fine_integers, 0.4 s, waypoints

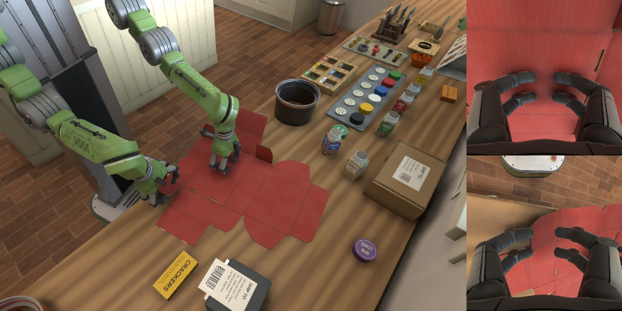R 420 -155 33, 1 33 -94, 3 94 33, 29, tips 18 -22 130, 18 23 131, -18 23 130, -18 -27 132. L 533 32 1, 1 0 -100, 3 100 0, 23, tips 18 20 131, 18 -19 131, -18 -20 131, -18 21 131. Base. Camera 813 -455 727, -29 57 -77, 89 46 0
42039,-15466,3290,430,30907,5315,2891,1827,-2206,13031,1842,2285,13063,-1842,2300,13022,-1842,-2689,13169,53260,3246,91,477,31306,58,2335,1821,1997,13109,1842,-1939,13088,-1842,-1991,13120,-1842,2093,13127,0,0,0

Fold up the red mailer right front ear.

42149,-14669,5479,471,30944,5191,2971,1827,-2219,13033,1842,2344,13098,-1842,2344,13105,-1842,-1828,12956,52929,3428,-1036,468,31402,74,3500,1791,2415,13404,1842,-2603,13493,-1842,-2199,13325,-1842,2195,13327,1,4,0
